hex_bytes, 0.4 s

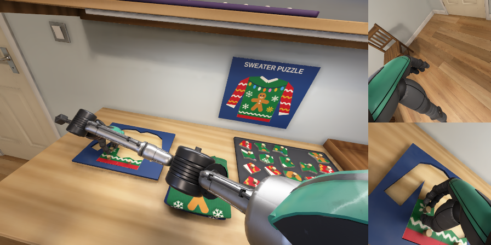R -262 459 460, -4 100 0, 24 1 97, 20, tips 15 29 125, 24 64 126, 6 64 125, -10 41 63, -22 40 57. L -563 328 -186, 0 100 1, 85 0 -53, 96, tips 15 12 123, 21 -106 124, 4 -106 125, -13 -107 122, -28 -104 102. Base. Head -34 27. Camera 495, 5 56 83, 100 -8 0

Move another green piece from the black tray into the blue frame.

8008007AC800800800C508008008008008008008008008008017FF8237FC7FF820800800800800800800000800800800800800800800800800800800800800800800800800800800800
